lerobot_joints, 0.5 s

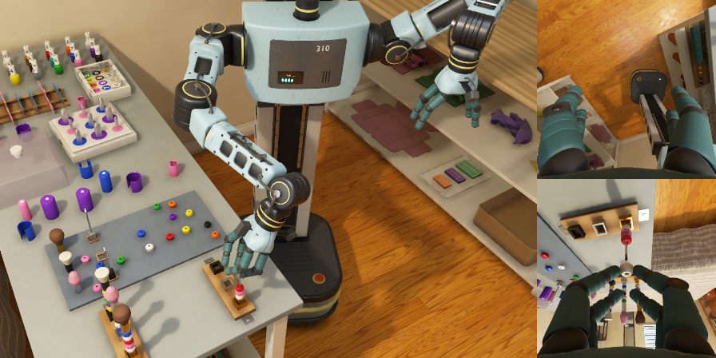R joints 92 17 -100 59 70 -97 26, 616 -214 159, 13 -49 -86, 96 27 0, 14, tips 18 -15 131, 19 15 131, -19 12 129, -19 -12 129. L joints -9 130 31 111 -47 90 -54, 385 278 361, 0 0 -100, 0 -100 0, 112, tips 19 66 131, 19 -66 131, -19 -66 131, -19 66 131. Torso joints 693. Base. Camera 1333 -246 1076, -73 10 -68, 10 99 4
{"right_j1.pos": 92.1, "right_j2.pos": 16.6, "right_j3.pos": -100.3, "right_j4.pos": 59.2, "right_j5.pos": 69.5, "right_j6.pos": -96.5, "right_j7.pos": 26.5, "right_grip.pos": 13, "right_thumb_x.pos": 18.2, "right_thumb_y.pos": -15.3, "right_thumb_z.pos": 130.5, "right_index_x.pos": 18.6, "right_index_y.pos": 15.4, "right_index_z.pos": 131.0, "right_middle_x.pos": -18.6, "right_middle_y.pos": 11.6, "right_middle_z.pos": 129.5, "right_ring_x.pos": -18.6, "right_ring_y.pos": -12.1, "right_ring_z.pos": 129.4, "left_j1.pos": -9.1, "left_j2.pos": 129.6, "left_j3.pos": 31.0, "left_j4.pos": 111.3, "left_j5.pos": -47.2, "left_j6.pos": 90.5, "left_j7.pos": -54.1, "left_grip.pos": 100, "left_thumb_x.pos": 18.6, "left_thumb_y.pos": 66.1, "left_thumb_z.pos": 131.0, "left_index_x.pos": 18.6, "left_index_y.pos": -66.1, "left_index_z.pos": 131.0, "left_middle_x.pos": -18.6, "left_middle_y.pos": -66.1, "left_middle_z.pos": 131.0, "left_ring_x.pos": -18.6, "left_ring_y.pos": 66.1, "left_ring_z.pos": 131.0, "t1.pos": 692.6, "forward.pos": 0.0, "left.pos": 0.0, "turn_left.pos": 0.0}

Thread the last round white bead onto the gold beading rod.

{"right_j1.pos": 87.4, "right_j2.pos": 15.5, "right_j3.pos": -101.2, "right_j4.pos": 57.0, "right_j5.pos": 67.2, "right_j6.pos": -92.6, "right_j7.pos": 27.7, "right_grip.pos": 0, "right_thumb_x.pos": 18.2, "right_thumb_y.pos": -13.3, "right_thumb_z.pos": 130.5, "right_index_x.pos": 18.6, "right_index_y.pos": 11.4, "right_index_z.pos": 130.0, "right_middle_x.pos": -18.6, "right_middle_y.pos": 11.6, "right_middle_z.pos": 129.5, "right_ring_x.pos": -18.6, "right_ring_y.pos": -12.0, "right_ring_z.pos": 129.4, "left_j1.pos": -9.1, "left_j2.pos": 129.6, "left_j3.pos": 31.0, "left_j4.pos": 111.3, "left_j5.pos": -47.2, "left_j6.pos": 90.5, "left_j7.pos": -54.1, "left_grip.pos": 100, "left_thumb_x.pos": 18.6, "left_thumb_y.pos": 66.1, "left_thumb_z.pos": 131.0, "left_index_x.pos": 18.6, "left_index_y.pos": -66.1, "left_index_z.pos": 131.0, "left_middle_x.pos": -18.6, "left_middle_y.pos": -66.1, "left_middle_z.pos": 131.0, "left_ring_x.pos": -18.6, "left_ring_y.pos": 66.1, "left_ring_z.pos": 131.0, "t1.pos": 692.6, "forward.pos": 0.0, "left.pos": -0.1, "turn_left.pos": 0.0}
